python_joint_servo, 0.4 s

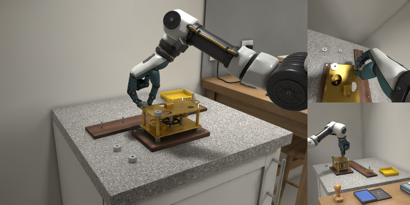R joints 32 22 82 41 -84 -32, 573 -331 977, 0 -1 -100, 85 53 0, 12, tips 13 34 124, 24 62 125, 6 60 125, -10 40 59, -21 39 53. Torso joints 440. Base. Camera 198 306 1227, 45 -83 -32, -88 -48 0
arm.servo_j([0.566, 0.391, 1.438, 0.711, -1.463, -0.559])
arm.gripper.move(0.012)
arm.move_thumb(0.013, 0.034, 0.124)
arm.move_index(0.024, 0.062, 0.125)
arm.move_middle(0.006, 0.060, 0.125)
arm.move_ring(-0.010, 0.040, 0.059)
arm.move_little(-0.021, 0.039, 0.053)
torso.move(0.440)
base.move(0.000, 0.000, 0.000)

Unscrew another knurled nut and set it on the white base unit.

arm.servo_j([0.886, 0.378, 0.921, 0.897, -1.748, -1.366])
arm.gripper.move(0.000)
arm.move_thumb(0.016, 0.045, 0.121)
arm.move_index(0.022, 0.054, 0.123)
arm.move_middle(0.006, 0.056, 0.124)
arm.move_ring(-0.011, 0.042, 0.057)
arm.move_little(-0.021, 0.041, 0.051)
